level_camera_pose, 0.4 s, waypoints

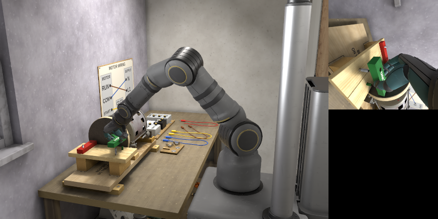R -203 436 1179, 17 84 52, -95 0 31, 24, tips 13 21 104, 17 57 106, 4 57 106. Base. Camera 612, -1 26 97, 100 2 0
R449609545517584552405500531024t500500500i500500500m500500500 B500500500

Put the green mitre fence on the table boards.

R450610545516583554405499530009t501514497i500491498m500496499
